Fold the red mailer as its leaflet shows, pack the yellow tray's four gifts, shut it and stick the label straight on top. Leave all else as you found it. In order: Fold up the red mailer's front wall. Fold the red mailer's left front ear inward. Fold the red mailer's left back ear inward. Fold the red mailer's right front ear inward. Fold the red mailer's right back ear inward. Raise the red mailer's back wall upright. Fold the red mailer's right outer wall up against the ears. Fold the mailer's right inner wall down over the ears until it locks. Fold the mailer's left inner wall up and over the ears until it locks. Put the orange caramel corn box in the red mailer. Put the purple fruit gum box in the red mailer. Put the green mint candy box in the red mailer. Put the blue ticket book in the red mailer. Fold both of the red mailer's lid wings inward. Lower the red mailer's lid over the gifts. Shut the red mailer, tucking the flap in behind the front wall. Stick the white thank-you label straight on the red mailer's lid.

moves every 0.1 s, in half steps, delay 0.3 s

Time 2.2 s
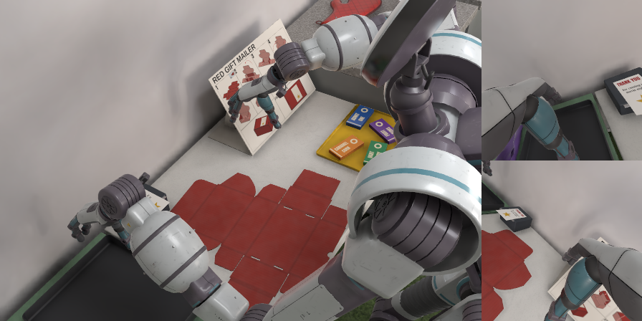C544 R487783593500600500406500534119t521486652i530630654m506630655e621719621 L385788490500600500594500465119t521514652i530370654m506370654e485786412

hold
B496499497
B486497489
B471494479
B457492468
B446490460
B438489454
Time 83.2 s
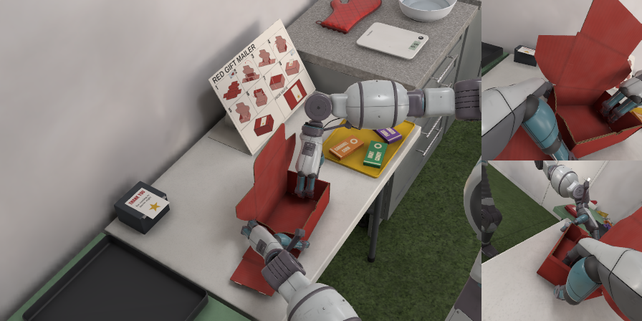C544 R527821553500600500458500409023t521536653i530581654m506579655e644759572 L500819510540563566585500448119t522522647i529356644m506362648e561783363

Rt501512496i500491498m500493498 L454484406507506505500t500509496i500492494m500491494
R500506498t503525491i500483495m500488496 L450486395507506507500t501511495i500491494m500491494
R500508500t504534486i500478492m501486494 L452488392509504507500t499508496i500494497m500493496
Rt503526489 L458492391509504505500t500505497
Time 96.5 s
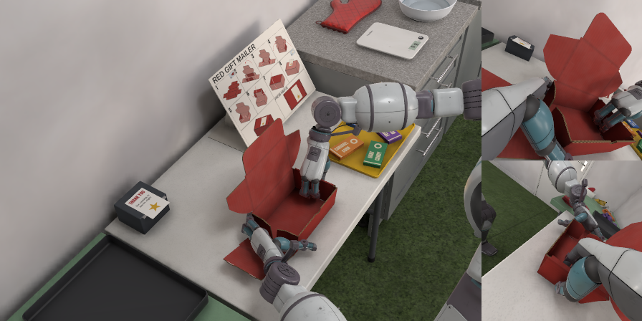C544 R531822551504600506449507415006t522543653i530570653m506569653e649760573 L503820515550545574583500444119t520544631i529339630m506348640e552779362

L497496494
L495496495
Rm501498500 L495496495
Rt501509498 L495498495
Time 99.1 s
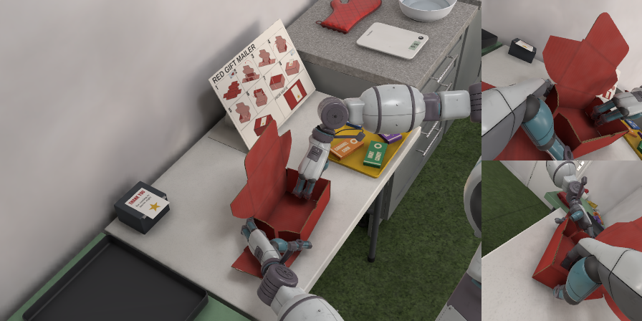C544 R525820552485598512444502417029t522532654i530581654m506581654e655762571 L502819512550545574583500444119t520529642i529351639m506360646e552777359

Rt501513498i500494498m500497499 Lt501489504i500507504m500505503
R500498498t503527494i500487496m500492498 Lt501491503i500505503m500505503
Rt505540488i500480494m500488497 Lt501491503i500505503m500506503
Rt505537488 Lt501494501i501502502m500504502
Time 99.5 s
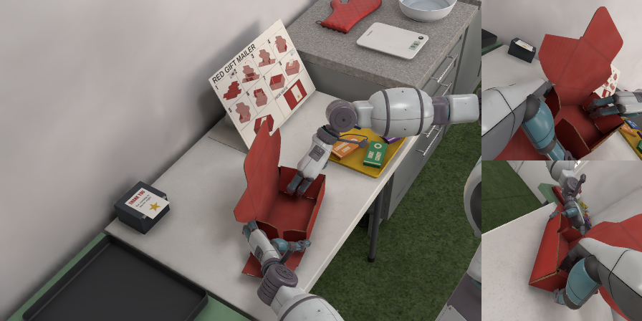C544 R521819555471594517441496419040t521527653i530585655m506589654e660764570 L502819512550545574583500444119t520522646i529359644m506364648e552777359

R498500490500498500500t506529490i500491497m500494498 Lt501497501i501499501m500503502
Rt505519494i500500501m500498500 Lt502502499i501497499m500501501
Rt504511497i500506502m500502501 Lt503503499i501498499
Rt504504499i500509503m500505502
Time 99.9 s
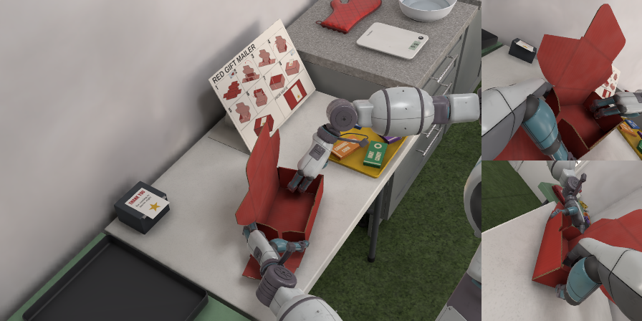C544 R521819556471594518441497419011t520541651i530568650m506578651e660763570 L501818511550545574583500444119t519521646i529362646m505365650e551777359

Rt504501500i500509503m500505502 Li500499500m501500500
Rt504500501 Lt503499500
Rt503501500i500503501m500502501
Rt503501500i500502501
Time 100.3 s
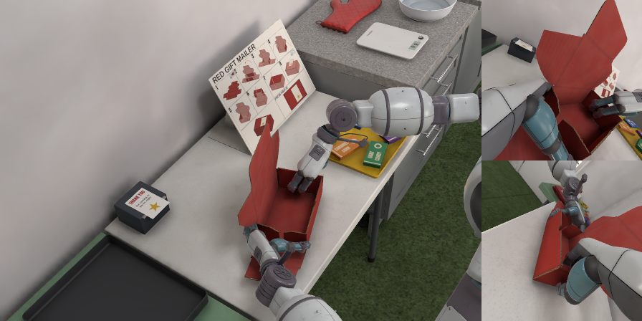C544 R521819555470594518442497419014t519541651i530572652m506579652e660764570 L501819511551545573582500443119t519525645i529358645m505365651e551777359

Ri500502500
Rt503502499i500502500m500501500 Lt501499501
Rt502503499i500502500
Rt501503499 Lt501498501
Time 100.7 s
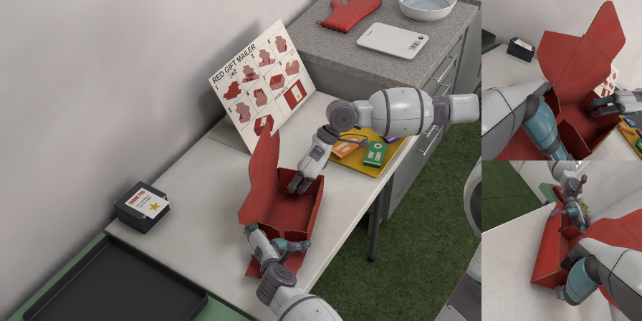C544 R521819555470594517442497419026t520534653i530579654m506583654e660764570 L502819512551545573582500443119t520524645i529357645m506365651e551777359

Rt501503500m500500501 Lt502497501
R500498500500494500500t502514498i500495499m500498500
R502498502500484500500t504526493i500487496m500494498 Li500502501m500502501
R503498506500476500500t505538486i499480493m500489496 Lt501496502
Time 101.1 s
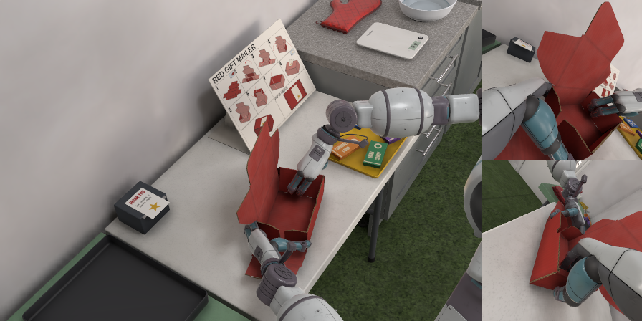C544 R521819555470594517442497419030t521532653i530581654m506584654e660764570 L502819512551545573582500443119t520525645i529357645m506365651e551777359

R503500504498474498500m500490497 Lt501497501
R500498500498472498500t505530488i500489496m500492498
R500500498498472498500i500489496
R500498498500478500500t504527489i500487496m500495499
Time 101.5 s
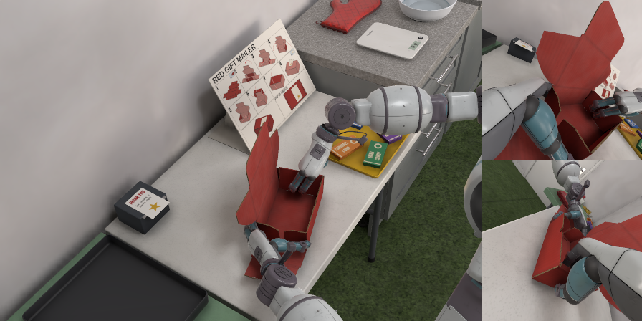C544 R521819556469594515449497414011t521542651i530570651m506578652e659762571 L501819512551545574582500443119t520525645i529357645m506366652e551777359

Rt503528489i500485495m500495499
Rt503529488i500484494m500494498
Rt503530488i499483494m500494498 Lt500497502
Rt503530487i499483493 Lt501499501i500501501
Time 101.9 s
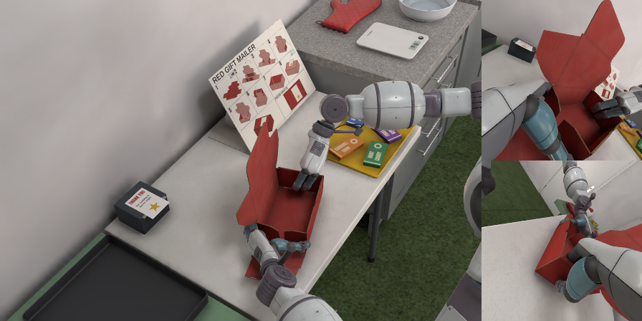C544 R522819557467594509465497406004t522546651i529569652m506573651e655760573 L501819512551545574582500443119t520525645i529357645m506366652e551777359

Lt501500500i500499500m500499500
Rm501494497 Lt500500499i500499499
Lt499500499i500499499m500498499
Lt499501499i500499498
Lt501502499i500498498m500498498
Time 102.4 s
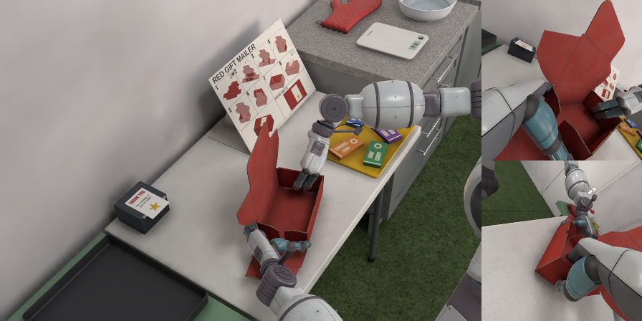C544 R522819557467594509466497406004t523546652i530569653m506572652e655760573 L501819512551545574582500443119t519526645i529357645m506366652e551777359

Lt500506497i500494495m500494496
Lt501509495i501490493m500487491
Lt502511487i501486488m500484488
Rt501523491i499488495m500495498 Lt503509490i501486487m500486488
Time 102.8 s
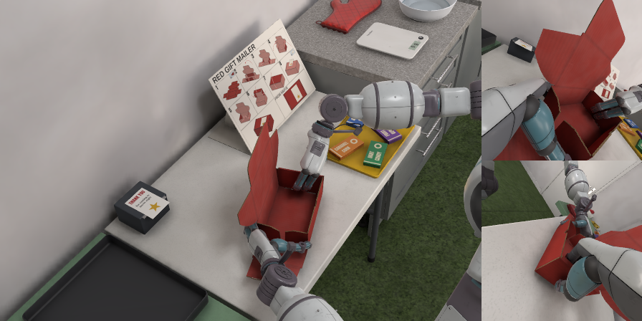C544 R522819557467594509466497406004t523546652i530569653m506572652e655760573 L502819512551545573582500443119t518528643i529355642m506363650e551777359

Rt500519493i499490496m500496498 Lt502507493i501490489m500488489
Lt503506496i501494493
Li500497498
Rt501521493i500487496m500494498 Li500500501
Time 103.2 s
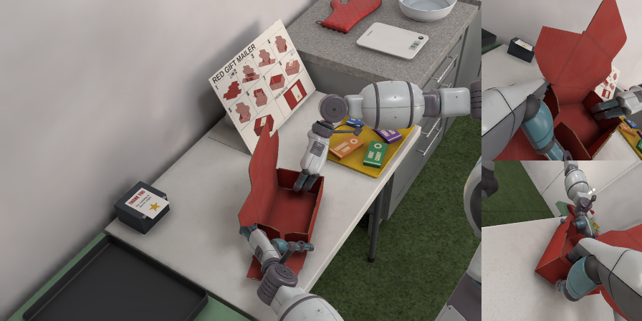C544 R522819556467594509466496406004t522547652i529570653m506572652e655760573 L502819512550545574583500444119t519540633i530339629m506346636e552777359

Li500502503
Li500504504
Rt500521492m501493497 Li500504504
hold
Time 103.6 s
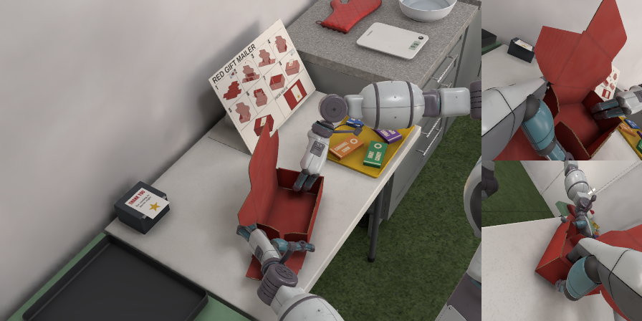C544 R522819556467594509466497406004t522547652i529570654m506573653e655760573 L502819512550545574583500444119t521545630i530336626m506340631e552777359

R502500498500502500500
R505502495500506500500 Li500501501
R513504492500510500500
R516504487500514500500
